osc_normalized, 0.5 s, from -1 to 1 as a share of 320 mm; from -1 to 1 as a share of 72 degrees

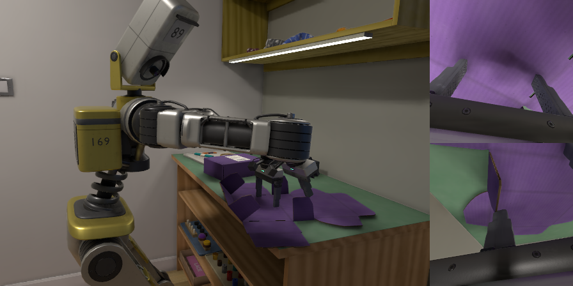R 524 -232 90, 47 -1 -88, 2 100 0, 0. L 498 -57 15, 0 0 -100, 3 100 0, 100. Base. Camera -158 -912 400, 45 88 -17, 89 -45 2

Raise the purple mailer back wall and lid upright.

[-0.159, 0.021, 0.048, 0.035, 0.193, -0.214, 0.99, 0.000, 0.000, 0.000, 0.000, 0.000, 0.000, -0.82, 0.000, 0.000, 0.000]
